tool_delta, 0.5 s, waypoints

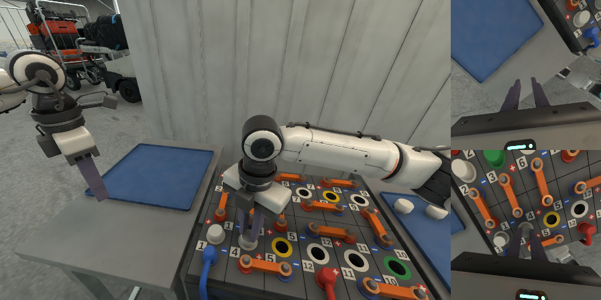R 58 404 260, 0 100 0, 76 0 -65, 20. L -296 311 306, 0 100 0, 73 0 -68, 30. Base. Camera 462, 0 54 84, 100 0 0

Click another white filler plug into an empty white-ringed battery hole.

R500500509500500500493 L500500500500500500500 B500500500
